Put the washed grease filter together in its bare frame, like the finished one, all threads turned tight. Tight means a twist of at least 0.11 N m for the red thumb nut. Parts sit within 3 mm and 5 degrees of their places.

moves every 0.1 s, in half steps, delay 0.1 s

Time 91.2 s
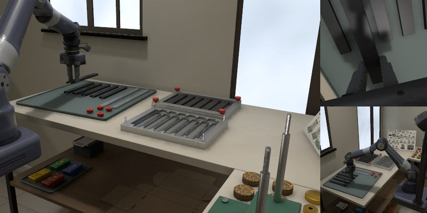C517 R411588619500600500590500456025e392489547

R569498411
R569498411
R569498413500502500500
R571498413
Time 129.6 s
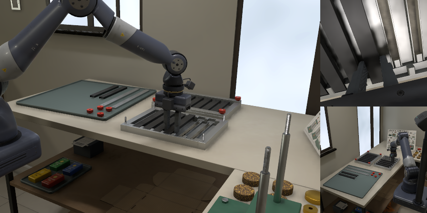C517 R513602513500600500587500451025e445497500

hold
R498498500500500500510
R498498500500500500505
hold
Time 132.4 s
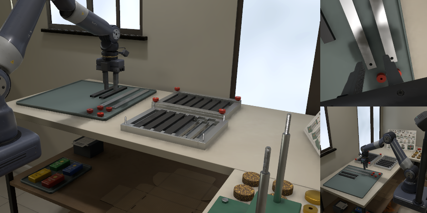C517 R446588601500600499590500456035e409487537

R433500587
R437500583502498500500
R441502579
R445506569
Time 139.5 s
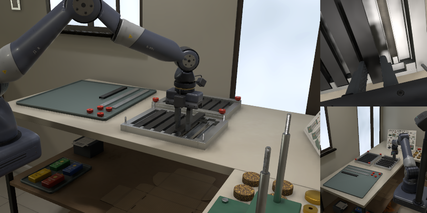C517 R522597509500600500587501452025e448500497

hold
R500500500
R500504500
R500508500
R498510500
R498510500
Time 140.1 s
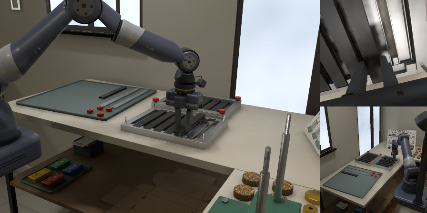C517 R522599509500600500587501452025e449501497

R498510500
R498510500
R498508500
hold
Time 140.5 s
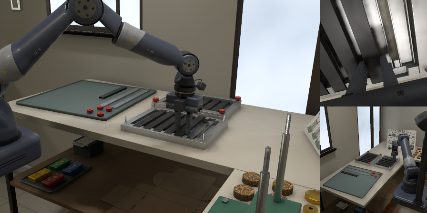C517 R522601509500600500587500451025e449502497

hold
R498498500500500500510
R498498498500500500505
hold
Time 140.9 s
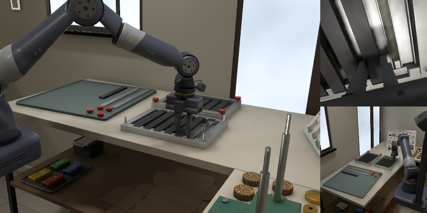C517 R522602509500600500587500451034e449502497

R498484502
R496462504
R484442520
R470434540500500500505
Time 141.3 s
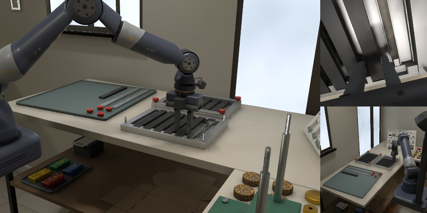C517 R522597509500600500587500451030e446498498

R453448562
R441474575500498500500
R437490583
R435496587500498500500
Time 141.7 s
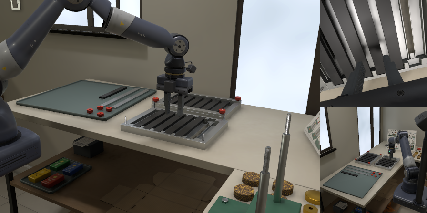C517 R511588523500600500588500452035e438490504

R435498587
R435498587500498500500
R435498585
R435498585
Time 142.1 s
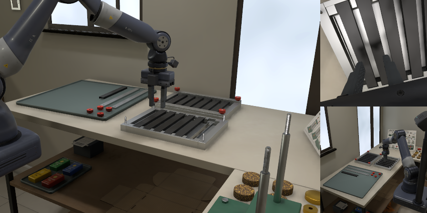C517 R497588542500600500588500453035e430486512

R435500585500498500500
R435500585
R435498585502498500500
R437498585
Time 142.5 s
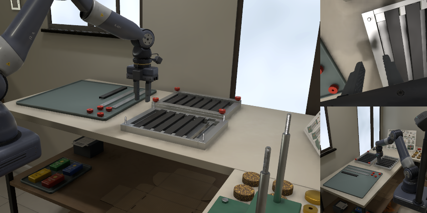C517 R481588563500600500589500454035e423485521

R437498587
R435500587500498502500
R435498585
R435498585500498500500
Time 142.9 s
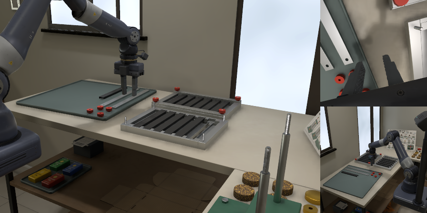C517 R467588582500600499589500455035e417486529

R437500585
R435500585502498500500
R437498583
R437498585502498500500
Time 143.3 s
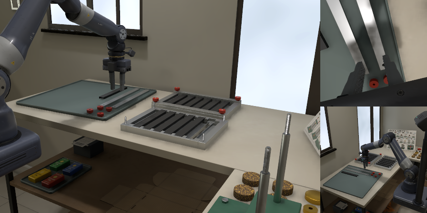C517 R455588598500600500590500456035e411490539

R439502581
R443504575
R455510560
R470516538
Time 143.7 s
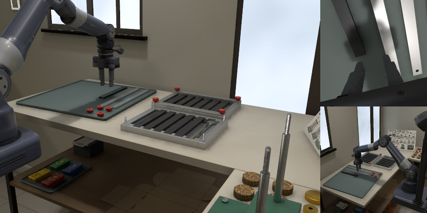C517 R442588616500600500590500457035e407496548

R486512518
hold
R500498498
hold
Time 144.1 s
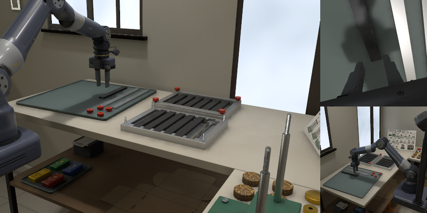C517 R439591619500600500590500457035e406497550

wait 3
R502498496
hold
R502498496
hold
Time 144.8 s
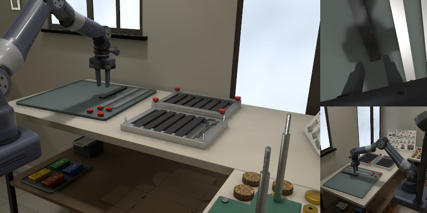C517 R440591619500600500590500457035e406497550

hold
R508522514500498500500
R514548526
R512560522
R506552508
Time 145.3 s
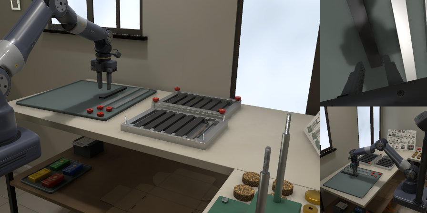C517 R442599623500600500591500458035e408504554

R502532500
R500514498
hold
hold
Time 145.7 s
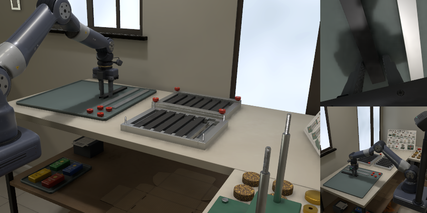C517 R442604624500600500591500457035e409507556

R500498498500500500465
hold
hold
hold
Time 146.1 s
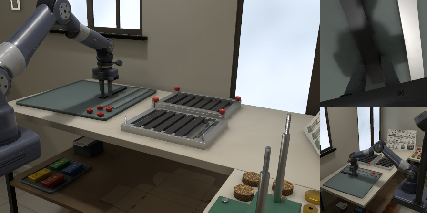C517 R442604624500600500591500457026e409507556

hold
hold
R502474496
R504450492
R516430476
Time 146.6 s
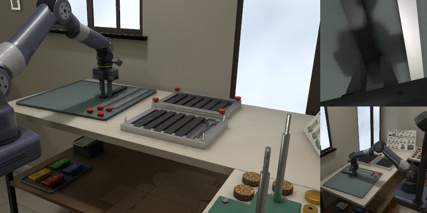C517 R442599623500600500591500457025e409504554

R530428456
R547446432
R559472417500502500500
R565490409
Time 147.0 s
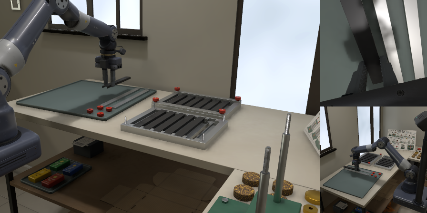C517 R450588612500600500590500457025e411495544

R565496409
R565498407498502500500
R565498407
R565498407
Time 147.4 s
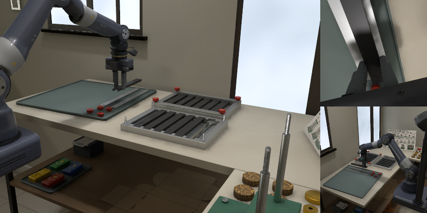C517 R466588591500600500590500456025e417490534

R565498407500502500500
R565498409
R563498409500502498500
R563498409
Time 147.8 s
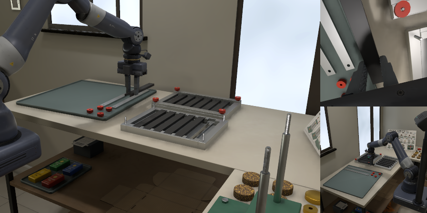C517 R481588571500600500589500455025e424488525

R563498411500502500500
R565498409
R565500409
R563500409500502498500
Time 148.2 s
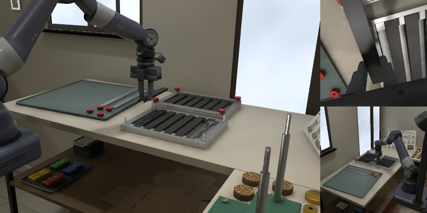C517 R493588554500600500589500454025e430488516

R565498409
R565498409500502500500
R565498409
R565500409498502500500
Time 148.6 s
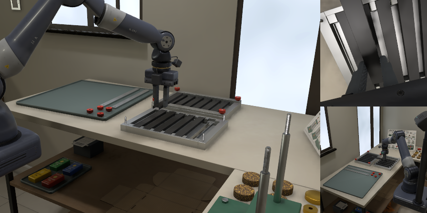C517 R509588532499600500588501453025e438492507

R565498409
R563500411500502498500
R561504411
R555520421
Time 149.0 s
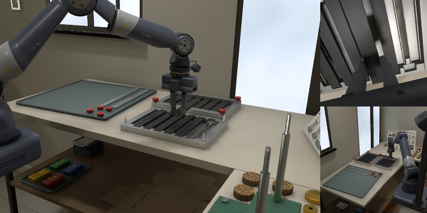C517 R522588515500600500588500452025e446499499

R547536434500502500500
R528542458
R512538480
R502522496
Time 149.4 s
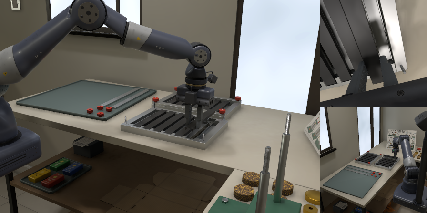C517 R531596503499600500587501451025e453507495

R498506500
hold
R498498500
hold
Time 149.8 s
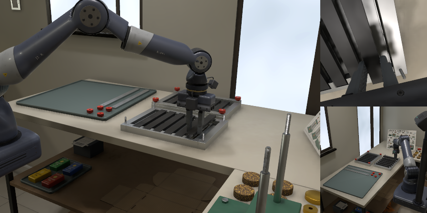C517 R531598503500600500587500451025e453507495

hold
R496498502
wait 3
R498500502
R498504502
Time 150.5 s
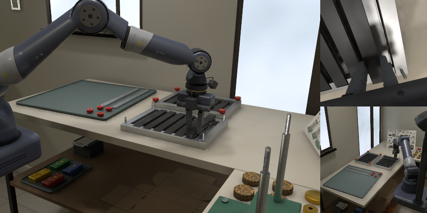C517 R531598503500600500587500451025e453507495

R498508502
R498508500
R498508500
R498510500
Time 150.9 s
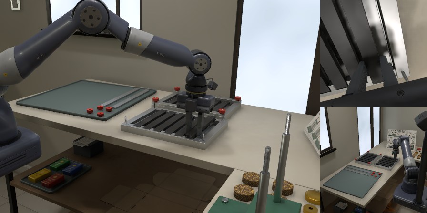C517 R531600504500600500587500451025e453508495

R498510500
R498510500
hold
hold
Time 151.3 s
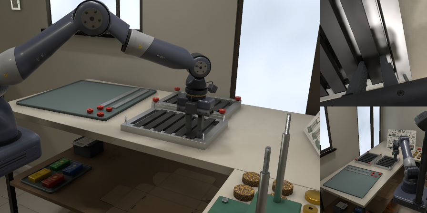C517 R531602504500600500587500451025e454509495

R498498500500498500510
R498498500500500500505
hold
R496486502
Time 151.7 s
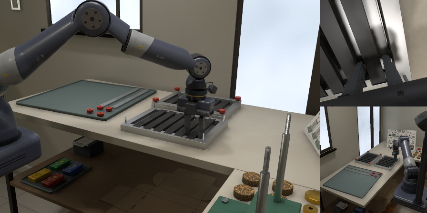C517 R531602504500600500587500451030e454509495

R496464502
R486444514
R470436530500498500505
R449444549
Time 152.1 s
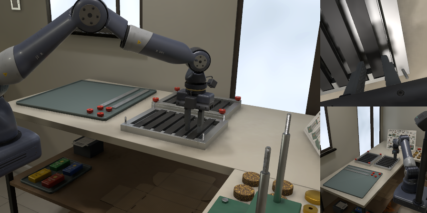C517 R529594506500600500587500451030e450502496

R435466565
R429486573500498500500
R427494577
R427498575500498500500
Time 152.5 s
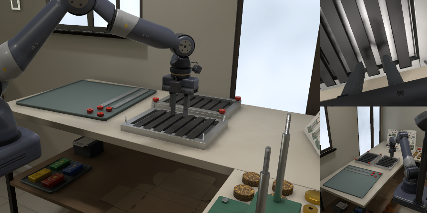C517 R515588520500600500588500452035e440492503

R425498575
R427498575
R427498575502498500500
R427500575
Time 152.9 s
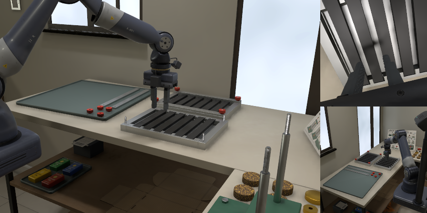C517 R497588539501600500589499453035e430486510

R427498575500498502500
R427498575500498502500
R427500573500498500500
R427498575500498500500
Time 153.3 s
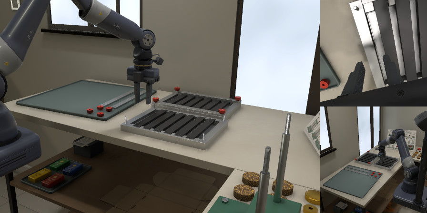C517 R483588553500600500589500455035e422483516

R427498575
R427498575502498500500
R429500575502496500500
R429498573
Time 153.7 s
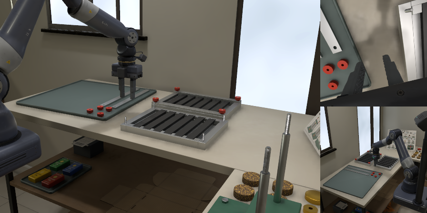C517 R466588571501600500590499456035e415482523

R427498575
R429500573
R435504567
R449510551500498500500
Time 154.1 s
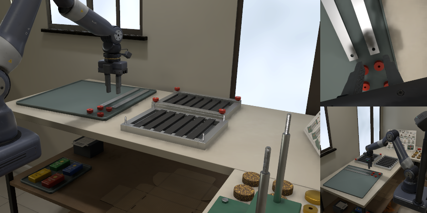C517 R452588585501600500590499457035e409483531

R466516534
R482514518
R494506506
hold
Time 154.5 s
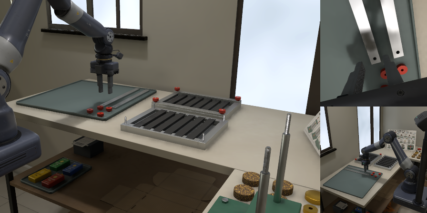C517 R446591592501600500590499457035e407484534

hold
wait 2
R500498496
hold
hold
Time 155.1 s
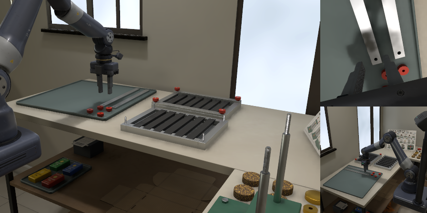C517 R446591592500600500590499457035e407484534

R502502500
R510510514
R516520528
R518534534
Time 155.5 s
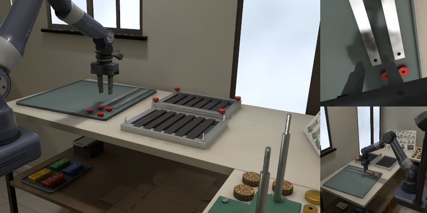C517 R448593595500600500590499457035e409487537

R514544528
R508544516
R502536504
R500524498
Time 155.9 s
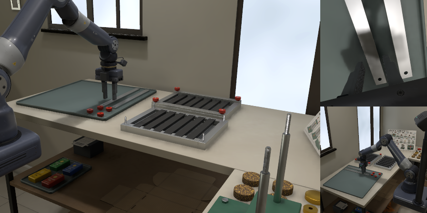C517 R450601599500600500590499457035e412494543

R500510498
R500502498
hold
R500498498500500500465
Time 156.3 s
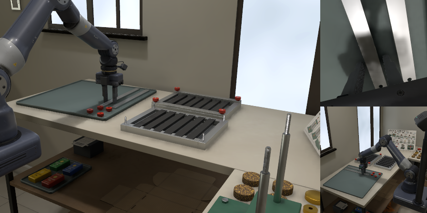C517 R450604599500600500590499457035e413494543

R500498498
hold
hold
hold
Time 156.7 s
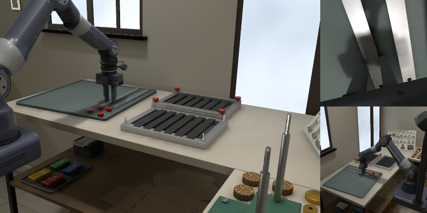C517 R450604599500600500590499457023e413494543

hold
R500484498
R500468498
R500456498502500500500
R498456498
R500470498
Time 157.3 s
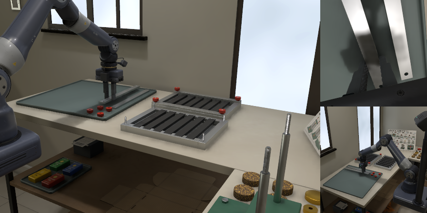C517 R450596599500600500591500457023e411491540

hold
hold
hold
R504478488
